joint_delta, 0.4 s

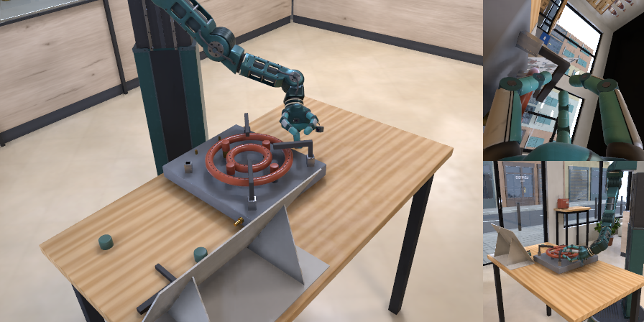R joints -78 36 35 -58 -69 97, 416 457 136, 100 2 7, -7 3 100, 30, tips 0 -31 152, 17 10 150, -17 10 150. Torso joints 751. Base. Camera 1503 336 809, -82 -4 -57, -1 100 -5

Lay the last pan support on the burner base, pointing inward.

R507510616611295212508t500502500i507504502m493504502 B500500500
